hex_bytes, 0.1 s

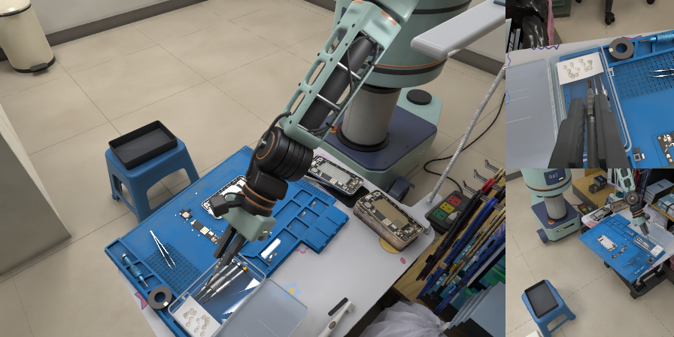R -69 563 311, -50 72 -48, -70 -1 72, 10. Camera 1083, -1 71 70, 100 1 0

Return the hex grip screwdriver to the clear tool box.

7BA7D786B807865804FFF
